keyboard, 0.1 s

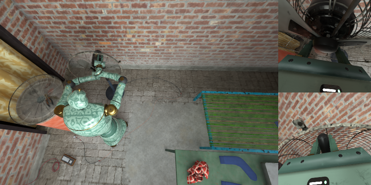R -481 1069 925, -3 -13 99, 90 43 8, 26. L -617 1335 898, -35 59 73, 89 45 7, 72. Base. Camera 2359, -4 91 40, 100 4 0

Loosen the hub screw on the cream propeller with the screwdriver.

R> d1 f1 s1 k1 e3 x26 L> x8
